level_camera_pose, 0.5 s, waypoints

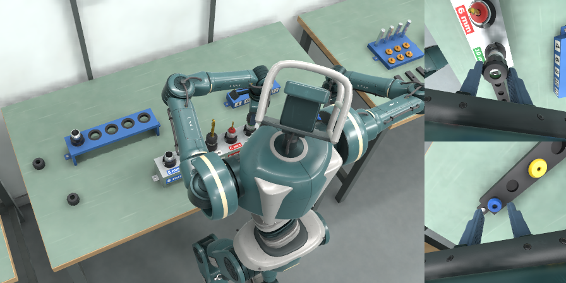R 514 1440 1149, -1 100 0, -100 -1 6, 39. L 225 1340 1037, -1 100 0, 6 0 100, 40. Base. Camera 2307, 5 82 57, 100 -6 0
R628860537499600500400499506039 L556835509499600500506500600040 B500500500

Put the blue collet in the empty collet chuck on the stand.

R628863537 L556837509500600500506500600031
